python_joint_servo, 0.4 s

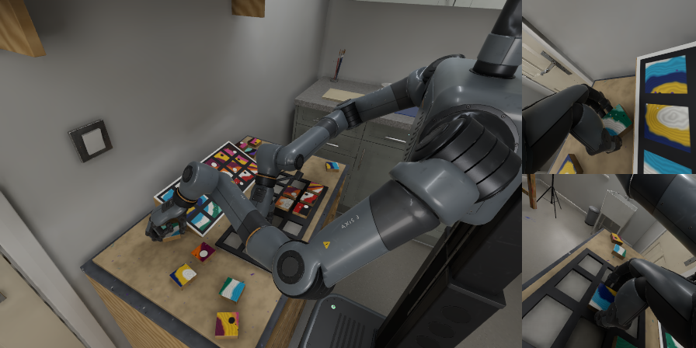R joints 51 22 -72 96 68 -54 -14, 416 154 45, -10 -2 -100, -3 100 -2, 48, tips 17 13 123, 26 78 125, 6 77 125, -14 43 57. L joints 29 34 -36 81 8 -80 80, 648 303 46, -1 0 -100, -70 -71 1, 45, tips 16 -15 123, 26 -78 124, 6 -77 125, -13 -42 56. Torso joints 783. Base. Camera 185 631 645, 37 -71 -60, -88 -48 3
right.servo_j([0.886, 0.379, -1.262, 1.683, 1.178, -0.938, -0.237])
right.gripper.move(0.048)
right.move_thumb(0.017, 0.013, 0.123)
right.move_index(0.026, 0.078, 0.125)
right.move_middle(0.006, 0.077, 0.125)
right.move_ring(-0.014, 0.043, 0.057)
left.servo_j([0.497, 0.590, -0.620, 1.414, 0.133, -1.398, 1.403])
left.gripper.move(0.045)
left.move_thumb(0.016, -0.015, 0.123)
left.move_index(0.026, -0.078, 0.124)
left.move_middle(0.006, -0.077, 0.125)
left.move_ring(-0.013, -0.042, 0.056)
torso.move(0.783)
base.move(0.000, 0.000, 0.000)

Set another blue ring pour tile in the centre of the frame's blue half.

right.servo_j([0.901, 0.401, -1.243, 1.730, 1.172, -0.963, -0.200])
right.gripper.move(0.063)
right.move_thumb(0.017, 0.006, 0.123)
right.move_index(0.027, 0.085, 0.125)
right.move_middle(0.006, 0.086, 0.125)
right.move_ring(-0.014, 0.042, 0.062)
left.servo_j([0.503, 0.617, -0.582, 1.471, 0.159, -1.451, 1.367])
left.gripper.move(0.027)
left.move_thumb(0.018, -0.028, 0.121)
left.move_index(0.025, -0.071, 0.123)
left.move_middle(0.006, -0.070, 0.123)
